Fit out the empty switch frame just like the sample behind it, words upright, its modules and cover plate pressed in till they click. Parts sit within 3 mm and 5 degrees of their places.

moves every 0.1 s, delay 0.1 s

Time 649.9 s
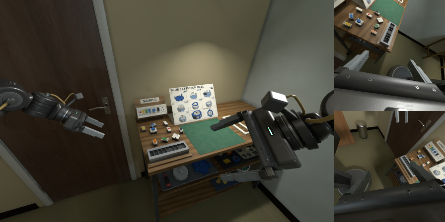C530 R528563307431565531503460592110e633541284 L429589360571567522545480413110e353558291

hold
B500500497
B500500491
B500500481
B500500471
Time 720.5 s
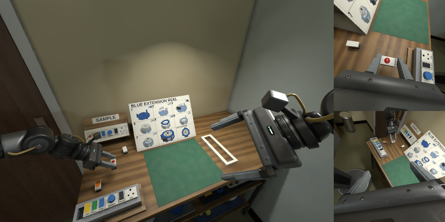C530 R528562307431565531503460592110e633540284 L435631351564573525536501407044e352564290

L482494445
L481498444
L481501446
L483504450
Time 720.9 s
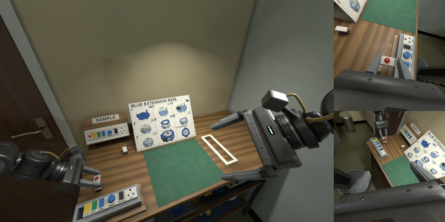C530 R528562307431565531503460592110e633540284 L426629325564573525536501407044e341564262

L486505457e494504454
L489507466
L492508476
L495508486
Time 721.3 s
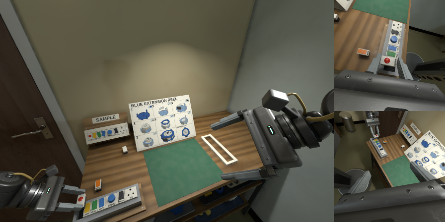C530 R528562307431565531503460592110e633540284 L421631311564573525536500407044e339565247

L497507493
L499505497
hold
L500500500
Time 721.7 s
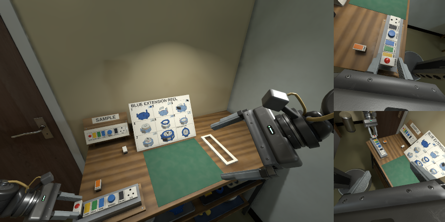C530 R528562307431566531503460592110e633540284 L420633308564573525536500407044e339565243

hold
hold
L500500500
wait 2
L500504500500501500500
L499509500
L499512500
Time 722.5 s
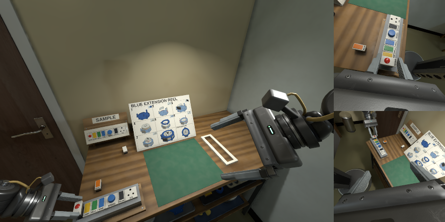C530 R528562307431565531503460592110e633540284 L420635308564573524535500406044e339565244

L500513500
L500513500
L500512500
L500511499
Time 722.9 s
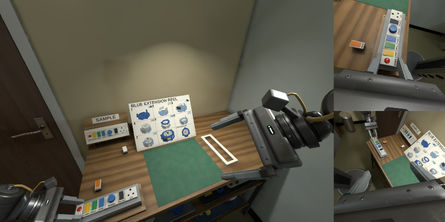C530 R528562307431566531503460592110e633540284 L420640308564573524535500406044e339565246

L500510500
L500512500
L500515500
hold
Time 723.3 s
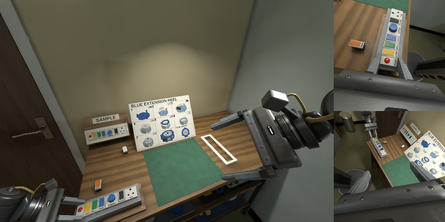C530 R528562307431565531503460591110e632540285 L419642309565571526535501406044e338565247

hold
hold
L500509500
L500504499
L500501500
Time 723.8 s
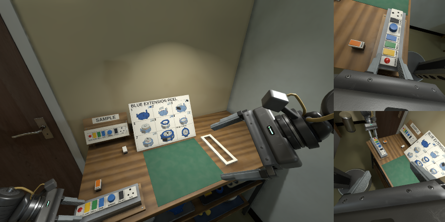C530 R528562307431565531503460592110e632540284 L419641309565571525535501406044e339565247

L500499500
hold
hold
hold
L500500500500500500500
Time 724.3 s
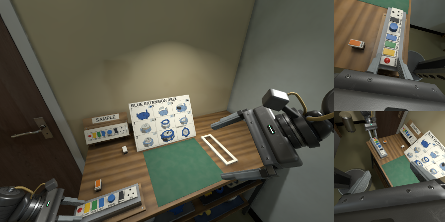C530 R528562307431566531503460592110e633540284 L420641308564572525535501406044e339565246

hold
hold
hold
L500500500500500500515
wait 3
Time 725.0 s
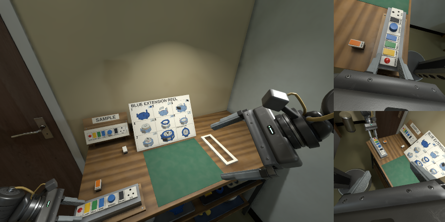C530 R528562307431566531503460592110e633540284 L420641308564572525535501406058e339565246

hold
hold
R505501509499503500496 L500491499499500500500
R510503519498507500500 L500481500
R516505530496511501500 L497471506500498500500
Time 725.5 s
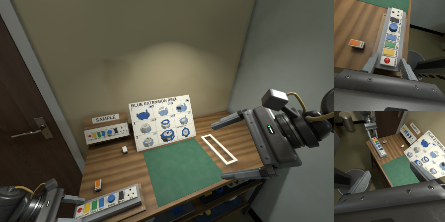C530 R530562310432566532506461592106e633541284 L420639308564572524535500406059e339564245

R521507539495515501500 L494467513500495500500
R525510548494518501500e504502496 L486469526500491500500
R527512553493520502500e503500496 L480476538500488499500
R528514556494521503500e501505500 L478485541500487499500
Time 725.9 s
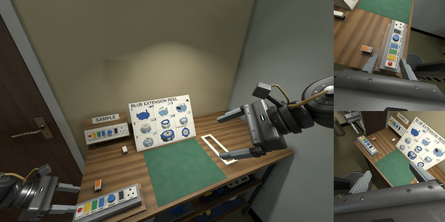C530 R537565324438567540524468592106e634543283 L416627314562573529542500409059e339564243

R528517556494520503500 L480493537500488499500
R528520555495519503500 L484498529501490499500
R528521554495519503500 L489500520501492499500
R528523552496518503500 L495500510
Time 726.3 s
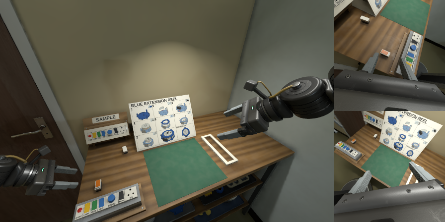C530 R551573350449569551553479582106e633548286 L407623330557571540558499419059e339563247

R527526551496518503500 L498500503
R526529551496518504500
R524532548497517504500
R524535546498517504500
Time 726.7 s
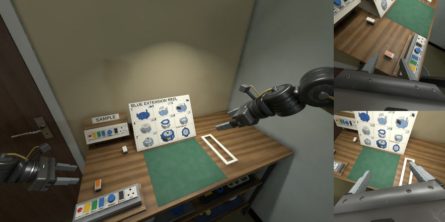C530 R562584372459571558573488567106e629555291 L406623332557571542560499420059e339563248

R523539544498517505500
R521543540498516505500
R518547536498515504500
R515551531499513503500
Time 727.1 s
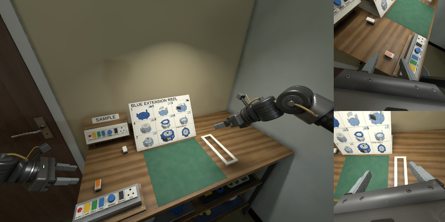C530 R570599388467571562586495551106e626562295 L406623332557571542560499420059e339563248

R512552526499510503500
R510552519500507502500
R506546512501505502500
R503537506
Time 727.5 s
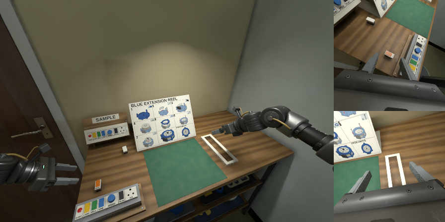C530 R576621399474571565593499538106e621574298 L406623332557571542560499420059e339563247

R500528503500501500500
R499519501
R500511501
R500505500
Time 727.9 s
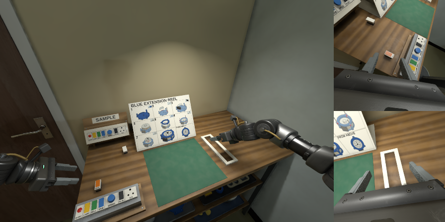C530 R577634401475571566594500535106e619581298 L406623332557571542560499420059e339563248

R500502499
hold
R500500500
hold
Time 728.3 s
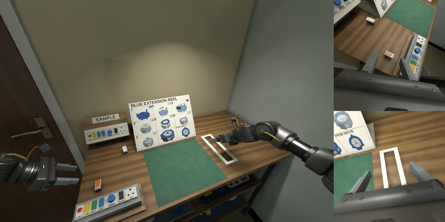C530 R577636401475571566594500535106e619582298 L406623332557571542560499420059e339563248

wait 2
R501509500
R502519501
R502527501500500501500
R501528500
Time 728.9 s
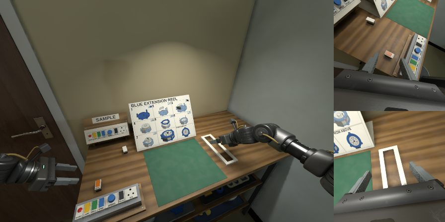C530 R578641401475571566594500535106e617585298 L406623332557571542560499420059e339563248

R500526500
R500521500501500500490
R501515500
R500510499
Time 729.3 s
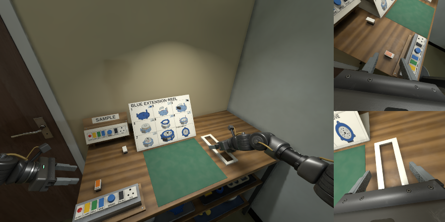C530 R577650401475571566594500535106e616590297 L406623332557571542560499420059e339563248

R500504500
hold
hold
R500499500500500500476
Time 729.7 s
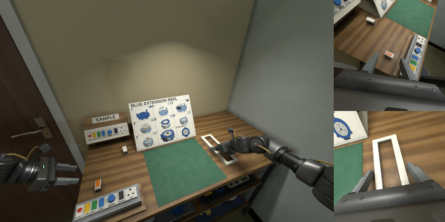C530 R578653401475570566593500535096e615591297 L406623332557571542560499420059e339563248

hold
R500500500
hold
hold
hold
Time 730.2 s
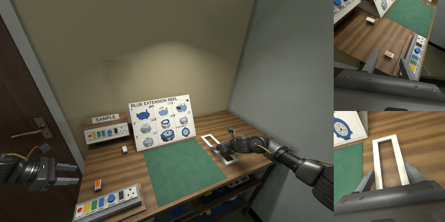C530 R578653401475570566593500535083e615591297 L406623332557571542560499420059e339563248

R499490499
R497480497500499500500
R487470492500496500500
R475468485500492500500
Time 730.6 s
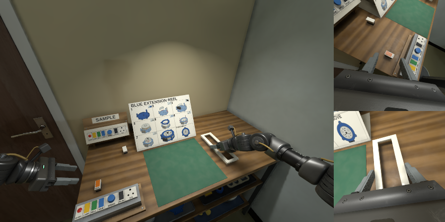C530 R576648400474570566593500537083e617589297 L406623332557571542560499420059e339563247

R462469477500487500500
R453474470499483500500
R447478467499481500500
R444483466500480500500
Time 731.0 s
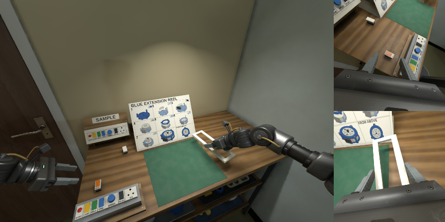C530 R560635390462571560584500554083e620584296 L406623332557571542560499420059e339564248

R443487465500480500500
R443489465500481501500
R443491464500482501500
R443493465500482500500
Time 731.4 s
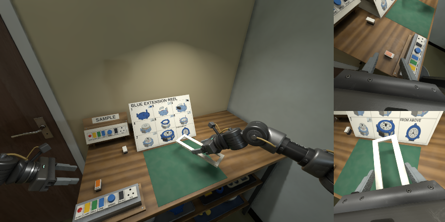C530 R536630375447570547566500575083e617582299 L406623332557571542560499420059e339563248

R445494465499482500500
R444495465499482500500
R445496466500483500500
R444497465500483500500
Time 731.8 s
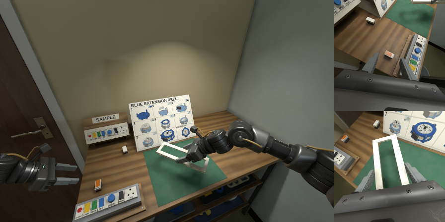C530 R509627359436571529542500591083e606581306 L406623332557571542560499420059e339563248

R444498465500483501500
R445499465500483501500
R445500465500483500500
R446501466500482500500
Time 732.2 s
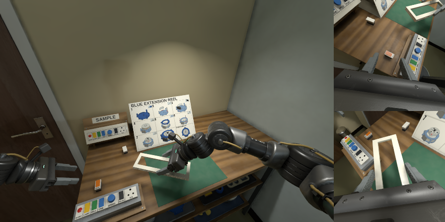C530 R488627346430570515521500598083e595582311 L406623332557571542560499420059e339563248

R445502466500482500500
R445503466500482500500
R445505465500481500500
R447506467500481500500
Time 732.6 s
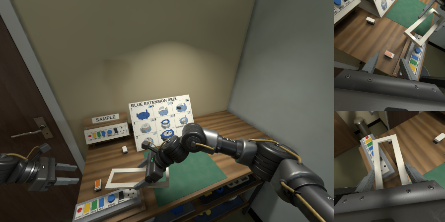C530 R461629329430571493490500599083e569581316 L406623332557571542560499420059e339563248

R452507470500483500500
R459508474500486501500
R468508479500489501500
R477509485500492500500
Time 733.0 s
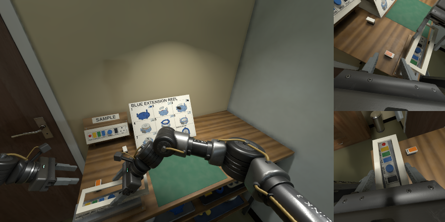C530 R443632318433570477468500595083e550581316 L407623332557571542560499420059e339564248

R487508491500496500500
R493507495500498500500
R498504499
R500502500
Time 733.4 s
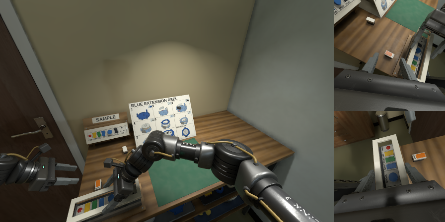C530 R439635315434570474464501593083e544581315 L407623332557571542560499420059e339563248

hold
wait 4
R500501500
R500502500500501501500
R501504502497501500500
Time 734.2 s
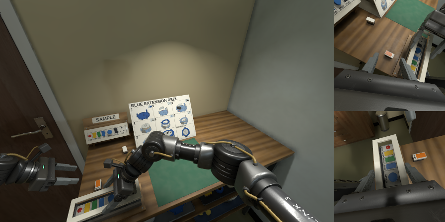C530 R439636316434570474464500593083e544582315 L406623332557571542560499420059e339563248

R502505504493500499500
R501507503492500499500
R500508501493500499500
R498506499496500498500
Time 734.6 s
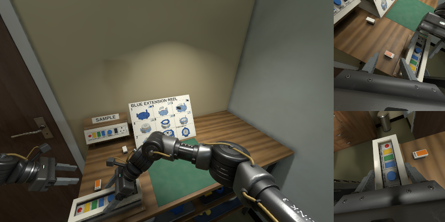C530 R439638317434569469465508593083e542583314 L406623332557571542560499420059e339563248

R497503497499500498500
R498501496501500498500
R500500496
R501500495501500500500
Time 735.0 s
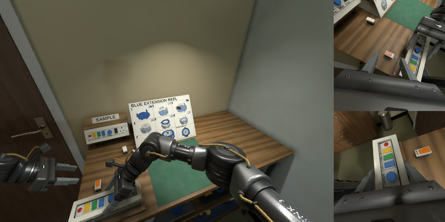C530 R439640316436570467465512593083e540583314 L406623332557571542560499420059e339563248

R501500495502500501500
R502501496505500502500
R502503497507500503500
R501503498506500502500
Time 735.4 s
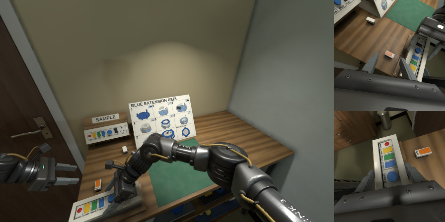C530 R439640315435570472465505593083e543584314 L407623332557571542560499420059e339563247

R501504500504500502500
R501508500
R501511500
R500512500
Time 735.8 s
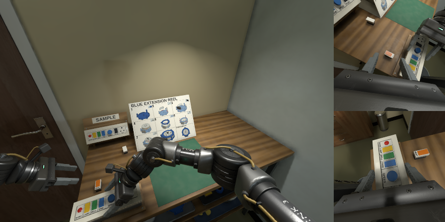C530 R439642316433570475465499594083e544586314 L406623332557571542560499420059e339564248

R500513500
hold
R500513499
hold
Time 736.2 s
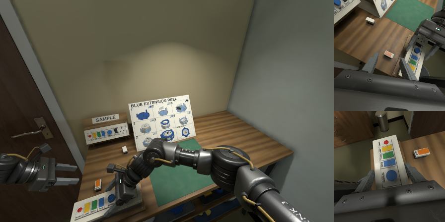C530 R439642316432569474465500594083e544586314 L406623332557571542560500420059e339564248

hold
R500508499
R500503499
R500500499
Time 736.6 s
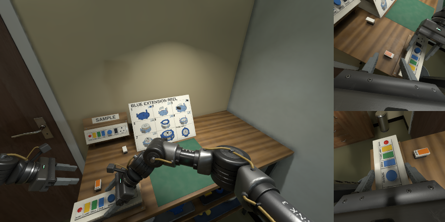C530 R439642316432569474465500594083e544586314 L406623332557571542560499420059e339564248

R500498499
hold
hold
R500499499500500500500
hold
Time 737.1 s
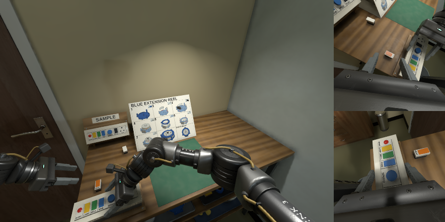C530 R439642315433570475465500594083e544586314 L407623332557571542560499420059e339564247

hold
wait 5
R500500500500500500516
hold
hold
